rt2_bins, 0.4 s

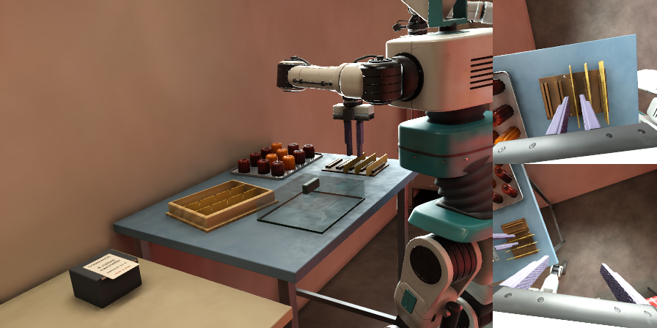R 447 -288 256, 0 0 -100, 0 -100 0, 128. L 446 5 57, 0 0 -100, -90 -43 0, 26. Base. Camera -806 1012 508, 87 -41 -28, -45 -89 -10

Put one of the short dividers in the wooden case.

0 128 128 128 128 128 128 0 128 129 110 128 128 128 204 128 128 128
